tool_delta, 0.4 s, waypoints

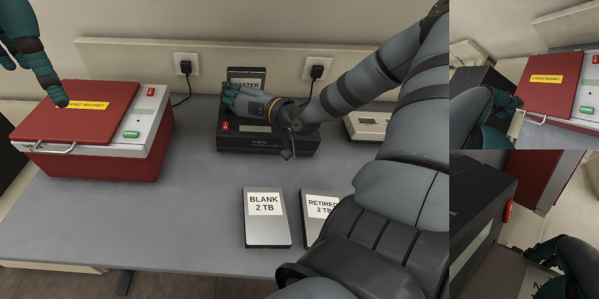R 58 390 527, -2 28 96, -100 2 -3, 96, tips 15 -10 124, 22 102 125, 5 102 126, -12 102 121, -29 105 102. L -219 150 247, 0 100 0, 66 0 -75, 96, tips 15 12 123, 21 -106 124, 4 -106 125, -13 -107 122, -28 -104 102. Camera 1333, 0 76 65, 100 0 0

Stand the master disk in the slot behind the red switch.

R510501503500500500486t496552500i498478504m500484500r500492501l500499500 L500500500500500500500
